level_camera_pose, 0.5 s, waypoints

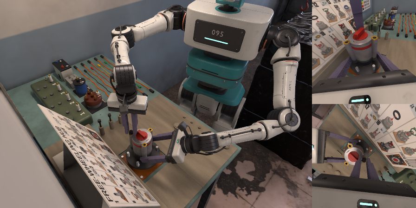R -92 617 512, 0 100 0, -99 0 14, 20. L -28 712 494, -83 50 24, 27 0 96, 95. Base. Camera 1602, 1 68 73, 100 -1 0
R477654378500600500401500514020 L493678373417550524527500596095 B500500500

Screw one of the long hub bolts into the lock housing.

R477654378500600500403500524007 L493678373417550524527500596086
